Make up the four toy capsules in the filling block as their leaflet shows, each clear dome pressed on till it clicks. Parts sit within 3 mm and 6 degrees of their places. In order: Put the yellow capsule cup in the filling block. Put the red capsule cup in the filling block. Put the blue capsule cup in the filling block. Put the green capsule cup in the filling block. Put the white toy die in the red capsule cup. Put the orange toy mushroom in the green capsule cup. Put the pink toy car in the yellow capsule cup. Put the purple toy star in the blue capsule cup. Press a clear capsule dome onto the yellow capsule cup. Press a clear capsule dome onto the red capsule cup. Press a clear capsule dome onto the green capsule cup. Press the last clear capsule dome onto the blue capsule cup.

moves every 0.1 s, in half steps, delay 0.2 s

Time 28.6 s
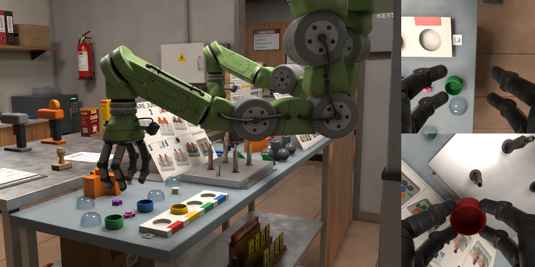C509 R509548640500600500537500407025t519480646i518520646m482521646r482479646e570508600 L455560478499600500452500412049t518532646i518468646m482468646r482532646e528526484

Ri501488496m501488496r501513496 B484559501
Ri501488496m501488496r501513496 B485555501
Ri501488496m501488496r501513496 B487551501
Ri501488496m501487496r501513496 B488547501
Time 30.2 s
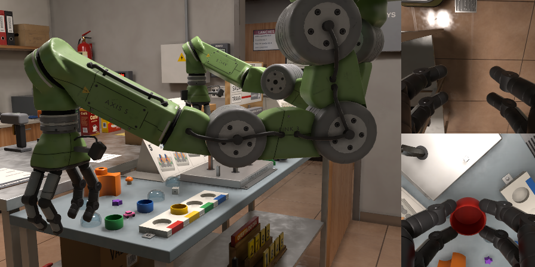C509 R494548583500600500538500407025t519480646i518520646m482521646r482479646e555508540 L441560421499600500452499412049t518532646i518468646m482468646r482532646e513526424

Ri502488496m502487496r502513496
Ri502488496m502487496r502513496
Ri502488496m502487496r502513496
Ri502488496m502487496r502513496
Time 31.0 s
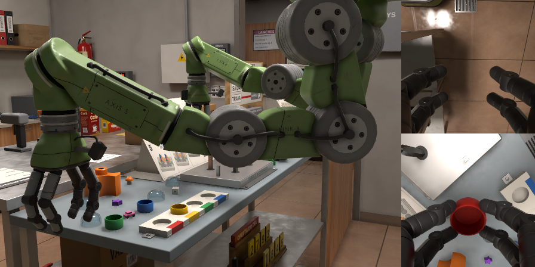C509 R494548583500600500538500407025t518479646i518520646m482521646r482479646e555508540 L441560420499600500452500412049t518532646i518468646m482468646r482532646e513526424

R482506416i502488496m502487496r502513496
R477506405i502488496m502487496r502513496
R476508400i502488496m502487496r502513496
R476508400i502488496m502487496r502513496
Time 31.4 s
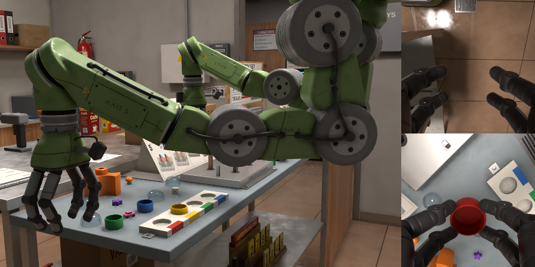C509 R491549568500600500538500407025t518479646i518520646m482521646r482479646e555511534 L441560420499600500452500412049t518532646i518468646m482468646r482532646e514526424

R479508401i502488496m502487496r502513496
R479508401i502488496m502487496r502513496
R482510401i502488496m502487496r502513496
R482508401i502488496m502487496r502513496
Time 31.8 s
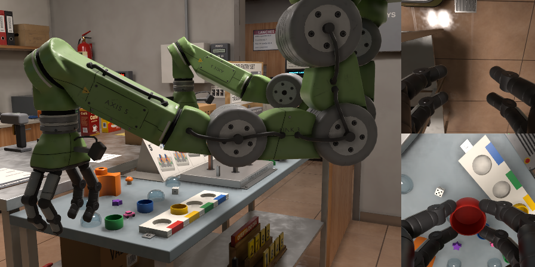C509 R485551547500600501538501407025t518479646i518520646m482521646r482479646e555514526 L441560420499600500452500412049t518532646i518468646m482468646r482532646e514526424

R481508400i502488496m502487496r502513496
R481510400i502488496m502487496r502513496
R480512402i502488496m502487496r502513496
R480516405i502488496m502487496r502513496e481508465
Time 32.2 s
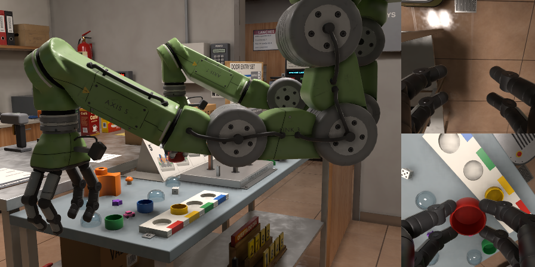C509 R481553528500600501538500407025t518479646i518520646m482521646r482479646e553517518 L441560420499600500452500412049t518532646i518468646m482468646r482532646e514526424

R481528407i502488496m502487496r502513496e484506465
R482540413i502488497m502487496r502513496e486512468 Le498498501
R485558428i502488497m502487496r502513496
R491570448i502488496m502487496r502513496
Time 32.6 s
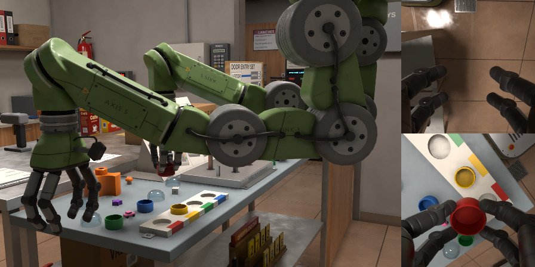C509 R476557507501600501538500407025t518479646i518520646m482521646r482479646e549519511 L441560420499600500452500412049t518532646i518468646m482468646r482532646e514526424

R497572471i502488496m502487496r502513496e501542490 Le497498499
R501560490i502488496m502487496r502513496
R502534499i502488496m502487496r502513496
Ri502488496m502487496r502513496
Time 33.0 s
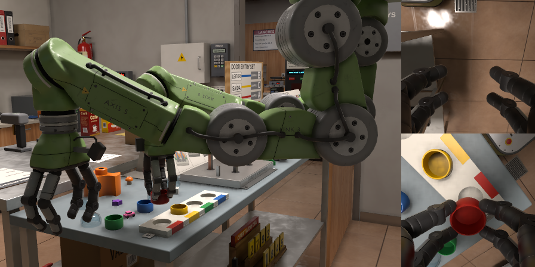C509 R473573495501600500538500407025t518479646i518520646m482521646r482479646e547526506 L441560420500600500452500412049t518532646i518468646m482468646r482532646e514525424

Ri502488496m502487496r502513496
Ri502488496m502487496r502513496
Ri502488496m502487496r502513496
Ri502488496m502487496r502513496
R502496503i502488496m502487496r502513496
Ri502488496m502487496r502513496
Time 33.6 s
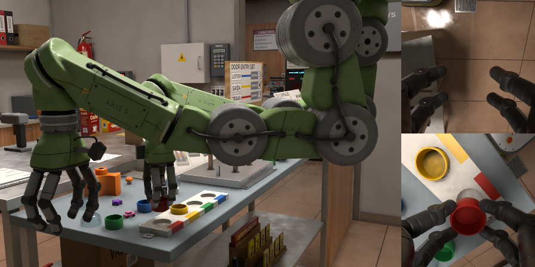C509 R473576495500600500538500407025t518479646i518520646m482521646r482479646e548529506 L441560420499600500452500412049t518532646i518468646m482468646r482532646e514525424

Ri502488496m502487496r502513496
Ri502488496m502487496r502513496
Ri502488496m502487496r502513496
Ri502488496m502487496r502513496
R506512498i502488496m502487496r502513496
R509530496i502488496m502487496r502513496
R509538496i502488496m502487496r502513496
